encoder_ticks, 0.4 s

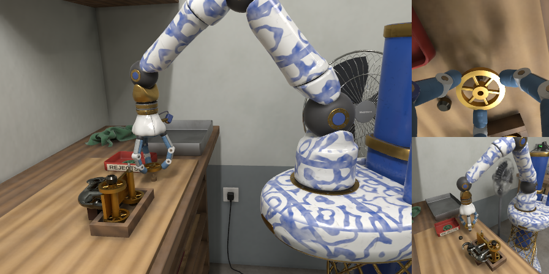R joints 12 30 -22 103 14 51 -145, 459 -224 63, 0 1 -100, -24 97 1, 49, tips 0 -32 146, 28 16 146, -29 17 146. Torso joints 508. Base. Camera 512 614 378, -24 -93 -28, -97 26 -3
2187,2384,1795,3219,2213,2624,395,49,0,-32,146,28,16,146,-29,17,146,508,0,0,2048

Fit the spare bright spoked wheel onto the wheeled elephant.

2162,2303,1789,3153,2161,2763,438,35,0,-22,143,14,8,141,-16,9,142,508,0,0,2048
